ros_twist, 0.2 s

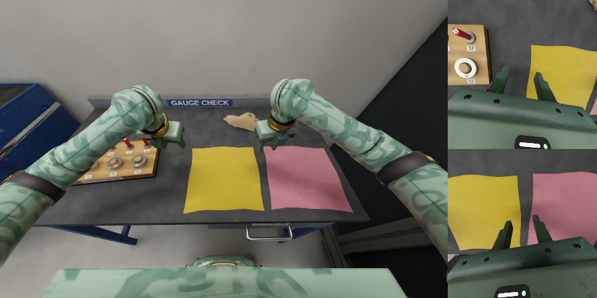R 472 -148 941, 10 3 -99, 22 -98 0, 42. L 477 170 953, 32 -3 -95, -10 -99 0, 51. Base. Head 0 52. Camera 151 0 1342, 62 0 -79, 0 -100 0

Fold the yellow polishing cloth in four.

right_twist: {linear: {x: 0.083, y: 0.116, z: -0.038}, angular: {x: -0.07, y: 0.11, z: -0.20}}
right_gripper: {position: 0.042}
left_twist: {linear: {x: -0.131, y: -0.135, z: -0.050}, angular: {x: 0.06, y: 0.32, z: -0.10}}
left_gripper: {position: 0.047}
cmd_vel: {linear: {x: 0.000, y: 0.000}, angular: {z: 0.00}}
head: {pan: 0.00, tilt: 0.00}
